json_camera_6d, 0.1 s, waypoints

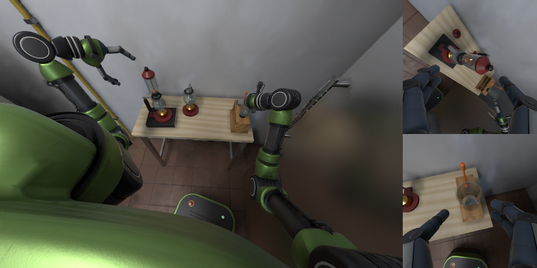R 244 -145 684, 14 -8 99, 98 16 -12, 76, tips 0 -47 146, 12 46 147, -12 46 147. L -329 -271 566, 37 8 92, 67 -71 -21, 108, tips 0 63 145, 12 -62 147, -12 -61 147. Camera 751, 0 -52 -85
{"right": {"position": [0.244, -0.145, 0.684], "rotation": [0.152, -0.983, -0.100, 0.979, 0.164, -0.121], "gripper": 0.076, "thumb": [0.000, -0.047, 0.146], "index": [0.012, 0.046, 0.147], "middle": [-0.012, 0.046, 0.147]}, "left": {"position": [-0.329, -0.271, 0.566], "rotation": [-0.639, -0.700, 0.319, 0.672, -0.710, -0.212], "gripper": 0.108, "thumb": [0.000, 0.063, 0.145], "index": [0.012, -0.062, 0.147], "middle": [-0.012, -0.061, 0.147]}}

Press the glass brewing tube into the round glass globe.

{"right": {"position": [0.244, -0.145, 0.684], "rotation": [0.160, -0.983, -0.094, 0.978, 0.171, -0.120], "gripper": 0.076, "thumb": [0.000, -0.048, 0.146], "index": [0.012, 0.046, 0.147], "middle": [-0.012, 0.046, 0.147]}, "left": {"position": [-0.329, -0.271, 0.566], "rotation": [-0.640, -0.700, 0.317, 0.672, -0.710, -0.212], "gripper": 0.108, "thumb": [0.000, 0.063, 0.145], "index": [0.012, -0.062, 0.147], "middle": [-0.012, -0.062, 0.147]}}
